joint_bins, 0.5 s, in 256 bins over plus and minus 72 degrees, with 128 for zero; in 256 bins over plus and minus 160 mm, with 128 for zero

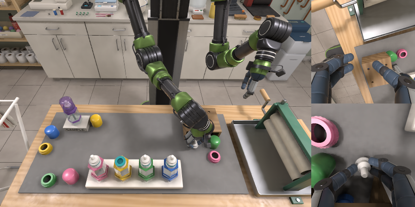R joints -27 37 58 35 -84 105, 605 106 36, 1 -6 -100, 19 -98 6, 21, tips 0 -19 145, 12 19 147, -12 19 147. L joints 18 13 134 26 -111 158, 473 300 234, 0 0 -100, 93 -36 0, 36, tips 0 27 145, 12 -27 147, -12 -26 147. Torso joints 671. Base. Camera 988 -83 734, -66 1 -75, 0 100 2

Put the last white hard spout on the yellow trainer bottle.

135 131 151 129 105 140 12 128 129 127 128 127 128 128 127 128 128 128 128 128 128 128 74 128 128 128 128 128 128 128 128 128 128 128 128 128
